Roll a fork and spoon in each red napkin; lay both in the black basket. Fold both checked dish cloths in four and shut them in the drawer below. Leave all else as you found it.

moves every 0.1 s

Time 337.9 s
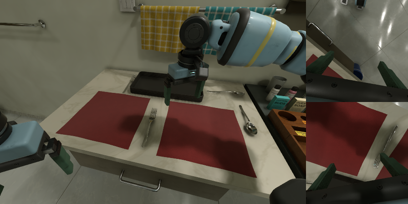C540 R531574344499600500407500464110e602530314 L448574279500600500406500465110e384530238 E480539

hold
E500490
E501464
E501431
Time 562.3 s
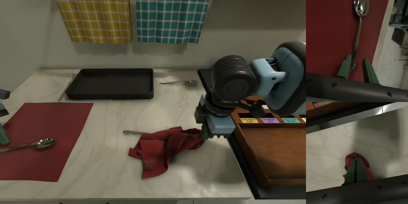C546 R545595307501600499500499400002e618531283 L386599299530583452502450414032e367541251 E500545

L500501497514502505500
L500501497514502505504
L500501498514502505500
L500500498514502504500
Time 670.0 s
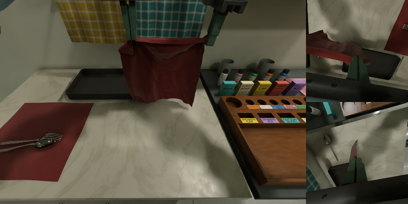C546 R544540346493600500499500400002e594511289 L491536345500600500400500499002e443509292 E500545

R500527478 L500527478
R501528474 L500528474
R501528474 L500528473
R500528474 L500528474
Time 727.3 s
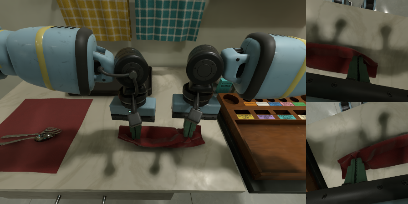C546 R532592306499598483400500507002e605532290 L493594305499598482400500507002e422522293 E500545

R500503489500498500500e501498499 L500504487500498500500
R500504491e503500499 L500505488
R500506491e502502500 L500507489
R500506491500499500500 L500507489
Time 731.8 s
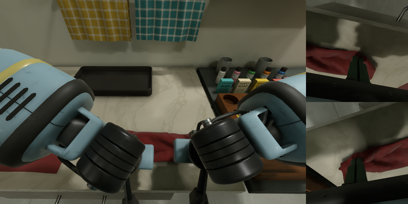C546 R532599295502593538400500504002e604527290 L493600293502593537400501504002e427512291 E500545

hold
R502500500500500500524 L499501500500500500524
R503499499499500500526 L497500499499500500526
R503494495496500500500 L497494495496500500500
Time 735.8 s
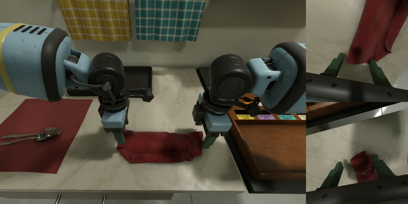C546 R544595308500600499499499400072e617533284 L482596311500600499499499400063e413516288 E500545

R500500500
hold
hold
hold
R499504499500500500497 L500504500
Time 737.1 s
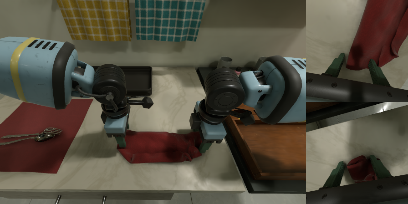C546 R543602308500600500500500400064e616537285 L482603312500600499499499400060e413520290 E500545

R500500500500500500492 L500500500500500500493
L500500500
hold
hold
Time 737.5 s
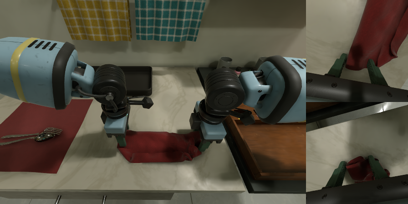C546 R543602308500600500500500400056e616537285 L482603312500600499499499400053e413520290 E500545

R500500500500500500492 L500500500500500500492
hold
R500500500500500500490 L500500500500500500490
R500500500500500500490 L500500500500500500490
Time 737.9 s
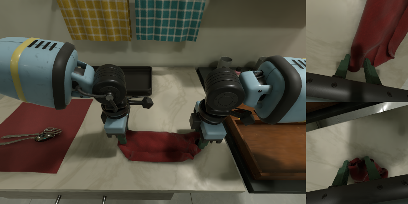C546 R543602308500600500500500400038e616537285 L482603312500600499499499400035e413520290 E500545

L500500500500500500503
hold
R500500500500500500493 L500500500500500500490
L500500500500500500490
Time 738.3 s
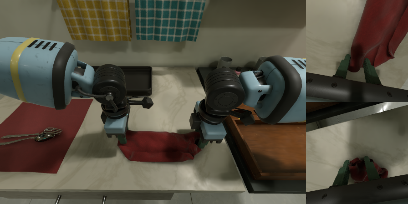C546 R543602307500600500500500400031e616537285 L482603312500600499499499400028e413520290 E500545

hold
hold
R500500500500500500490 L500500500500500500493
R500500500500500500490
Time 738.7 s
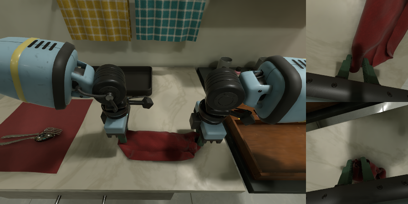C546 R543602307500600500500500400021e616537285 L482603312500600499499499400022e413520290 E500545

R500500500500500500503
hold
R500500500500500500490 L500500500500500500492
R500500500500500500490
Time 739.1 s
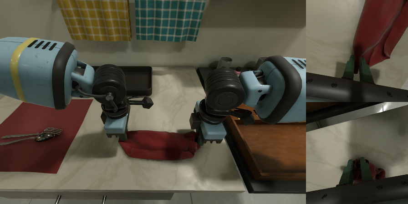C546 R543602307500600500500500400014e616537285 L482603312500600499499499400013e413520290 E500545

hold
hold
R500501500500500500494 L500500500500500500495
hold
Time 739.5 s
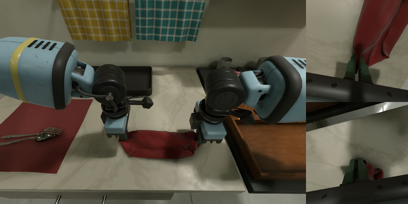C546 R543602307500600500500500400007e616537285 L482603312500600499499499400008e413520290 E500545

hold
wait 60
R500500500 L500499500
R500496500 L500495500
R500492501 L500491500
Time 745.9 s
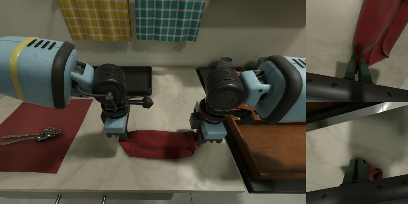C546 R543601307500600500500500400007e616536284 L482602311500600499499499400008e413519290 E500545

R500489501e500491499 L500489500
R500488501500500500495 L500488500
R499488501 L500488500
R499489501 L500489501
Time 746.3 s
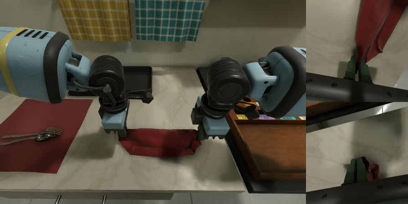C546 R543597308500600500500500400003e616533284 L482597312500600499499499400008e412517289 E500545

R500489500 L500489501
R500490500 L501489500
R500494500 L501493499e502493498
L500498500
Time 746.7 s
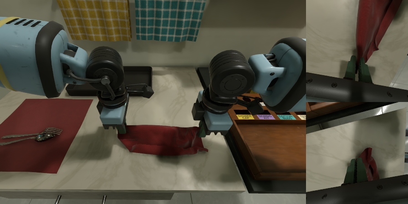C546 R543593308500600500500500400003e616532284 L482593312500600499499499400008e412515288 E500545

hold
R500500500
hold
R500498500 L500499500
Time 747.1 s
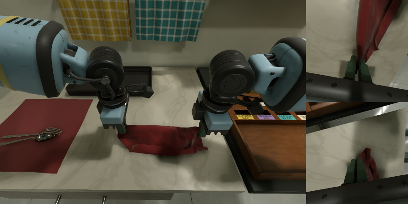C546 R543593308500600500500500400003e616532284 L482593312500600499499499400008e413514288 E500545

R500491501 L500491500
R500482503 L499482500
R500478503 L499478500
R500478502 L499479500
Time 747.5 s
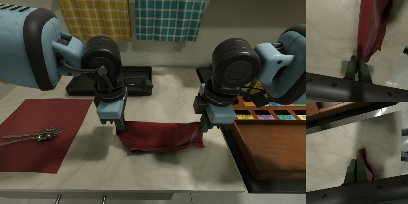C546 R543586309500600500500500400003e616529283 L482587312500600499499499400008e412512286 E500545

R501479503 L500479501
R501479503e498488498 L500479501
R500479503e498488498 L500479500e498496497
R500480503e498490498 L500480500e497501499
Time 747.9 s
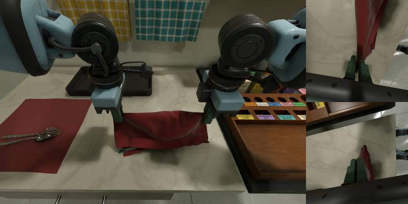C546 R543577310500600500500500400003e615524283 L482577312500600499499499400008e411509284 E500545

R500488502 L499488500e497503500
hold
hold
hold
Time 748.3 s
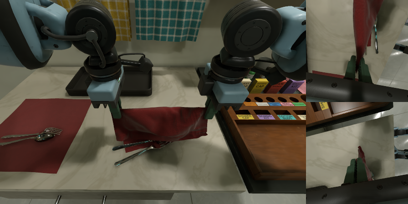C546 R543574311500600500500500400003e615523282 L482574312500600499499499400008e410510284 E500545

hold
hold
hold
hold
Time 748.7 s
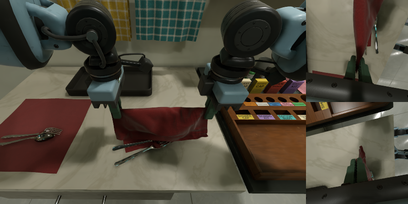C546 R543574311500600500500500400003e615523282 L482574312500600499499499400008e410510284 E500545

hold
hold
hold
hold
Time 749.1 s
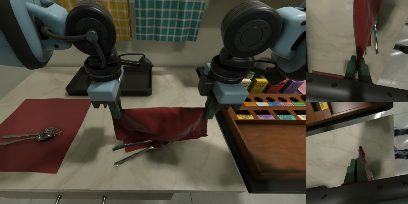C546 R543574311500600500500500400003e615523282 L482574312500600499499499400008e410510284 E500545

hold
hold
hold
hold
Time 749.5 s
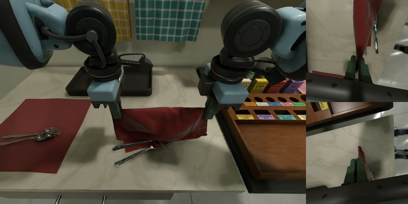C546 R543574311500600500500500400003e615523282 L482574312500600499499499400008e410510284 E500545

hold
hold
R501493506 L500494506
R501487513 L501487513
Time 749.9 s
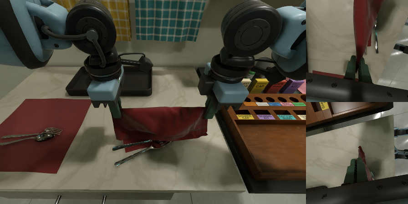C546 R543573312500600500500500400003e615522282 L482573313500600499499499400008e410510284 E500545

R500485516 L501484516
R499485516500500500500 L500485515
R499484516 L500485515
R500484516 L500485515
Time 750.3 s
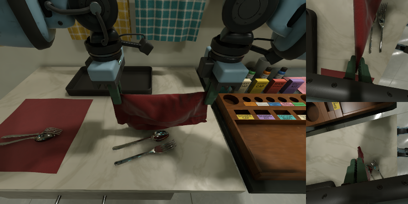C546 R543566319500600500500500400003e612520284 L482566320500600499499499400008e413508285 E500545

R500485517 L501485516
R501485517 L501484517
R500486517e490492503 L500484517
R500485517e489491503 L500485517
